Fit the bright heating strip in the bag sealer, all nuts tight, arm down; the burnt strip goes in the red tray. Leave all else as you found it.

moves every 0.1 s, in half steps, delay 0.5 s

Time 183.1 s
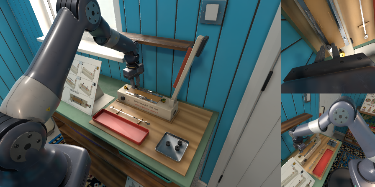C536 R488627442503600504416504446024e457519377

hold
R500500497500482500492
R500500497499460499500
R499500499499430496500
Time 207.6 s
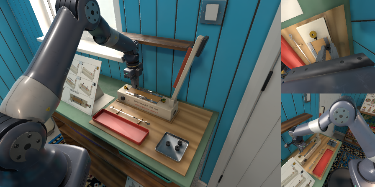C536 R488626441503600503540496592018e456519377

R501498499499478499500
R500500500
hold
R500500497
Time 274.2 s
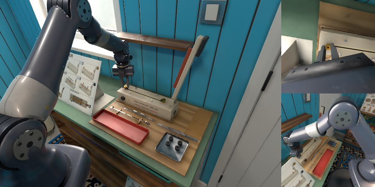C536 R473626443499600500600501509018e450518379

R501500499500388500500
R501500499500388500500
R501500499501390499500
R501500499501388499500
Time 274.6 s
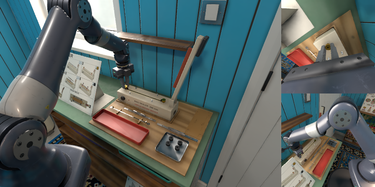C536 R473626443500600500560500580018e450518379

R501500499501396499500
R501500499501436499500
hold
hold
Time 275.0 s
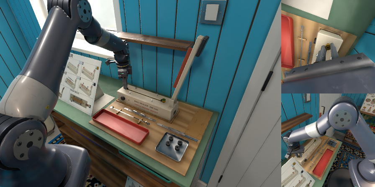C536 R473626443499600500479500598018e450518379

R501500499500500500500
hold
hold
R501500499500520500506
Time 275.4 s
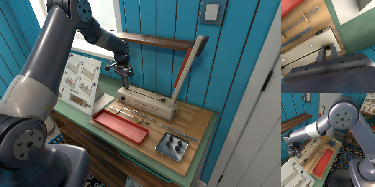C536 R473626443500600500427500568018e450518379

R501500499500542500500
R501500499500574500500
R499502499500600500500
R499502499500612500500
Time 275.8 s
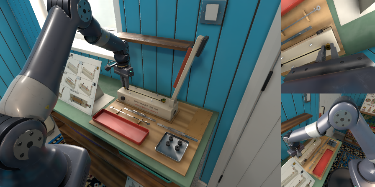C536 R473626443500600500426500568018e450518379

R500502497500614500500
R500502497500614500500
R499502499500614500500
R499500499500616500500
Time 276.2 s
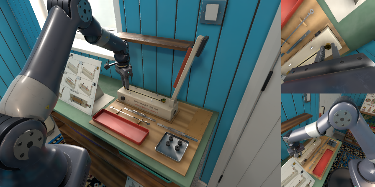C536 R474626443500600500461500592024e450518379

R500500497500614500500
R500502497500616500500
R500502497500608500500
R499500499500566500500
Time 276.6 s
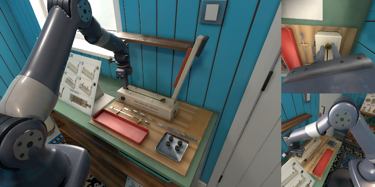C536 R474626443500600500546500589024e450518379

R499500499500522500500
hold
hold
R501502499500482500492
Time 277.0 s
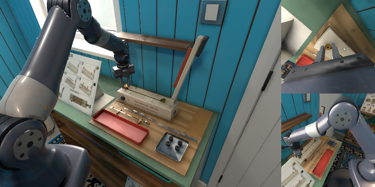C536 R474627443500600500597500522024e450518379

R501500499500460500500
R500500497500432500500
R501500499500410500500
R501500499500400500500
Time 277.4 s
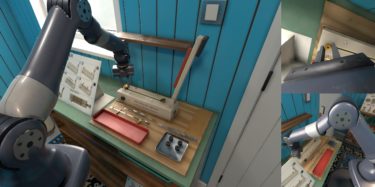C536 R473626443500600500600500503024e450518379

R501500499500398500497
R501500499500398500500
R500502497500396500500
R501502499501398499500
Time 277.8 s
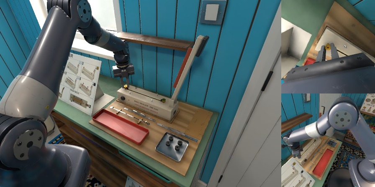C536 R473626443500600500591500542018e450518379

R501502499501398499500
R501500499500398500500
R501500499500398500500
R501498499500398500500
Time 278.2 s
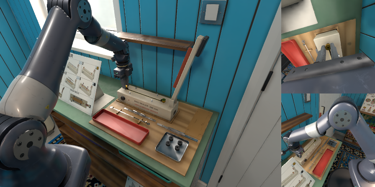C536 R473626443500600499535501593018e450518379

R501494499501406499500
R501496499501440499500
hold
R500500497500498500500
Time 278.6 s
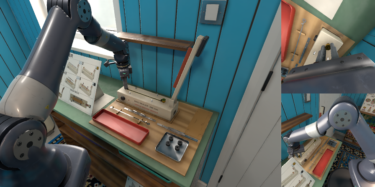C536 R473626443500600499459500591018e450518379

hold
hold
R500492500
R500482497500502500500
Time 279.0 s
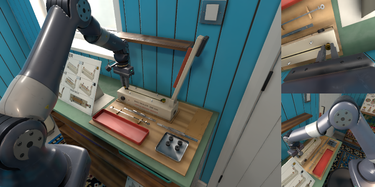C536 R474626443500600500417500556018e450517379

R508474485500514500500
R514472468500528500500
R525484444500544500500
R535498423500562500500
R546512408500580500500
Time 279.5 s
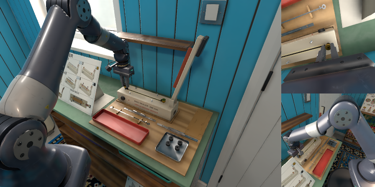C536 R474624443500600500417500556018e449516378

R549520400500592500500
R549526397500600500500
R549526397500606500500
R547526401500606500500
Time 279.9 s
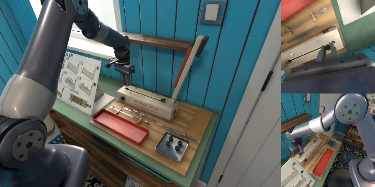C536 R478620434500600500435500576018e452509371

R546526403499608501500
R546526403497608500500
R547526401499608499500
R547526401500606500500
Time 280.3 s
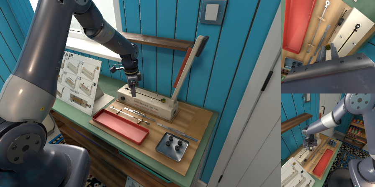C536 R489624412500600500502500600018e459504362

R547526401500606500500
R547526398497602500500
R547526398497596500500
R546526405500586500500
